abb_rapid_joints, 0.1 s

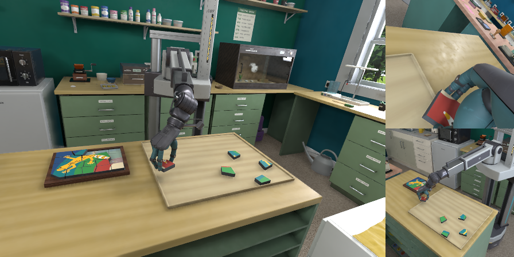R joints -10 80 136 -31 -57 58, 742 47 70, -1 0 -100, 80 -60 -1, 48, tips 15 14 122, 24 78 123, 6 78 123, -8 29 64, -17 31 56. Torso joints 703. Base. Camera 1405 136 490, -92 0 -38, -4 100 9
MoveAbsJ [-9.6,79.5,135.8,-31.1,-56.9,58.4], vmax, fine, tool0;
g_MoveTo 48.3;
Set_thumb [14.9,14.4,122.0];
Set_index [23.6,77.8,123.3];
Set_middle [6.1,77.6,123.3];
Set_ring [-7.8,29.0,64.2];
Set_little [-16.8,31.2,56.2];
Set_torso [703.4];
Set_base [0.0,0.0,0.0];

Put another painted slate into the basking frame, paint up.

MoveAbsJ [-5.6,79.1,113.4,-25.3,-50.3,44.2], vmax, fine, tool0;
g_MoveTo 33.4;
Set_thumb [15.2,26.3,120.0];
Set_index [23.5,71.5,122.3];
Set_middle [6.6,71.4,121.9];
Set_ring [-8.0,29.3,63.1];
Set_little [-16.5,31.3,56.9];
Set_base [0.1,0.0,0.0];
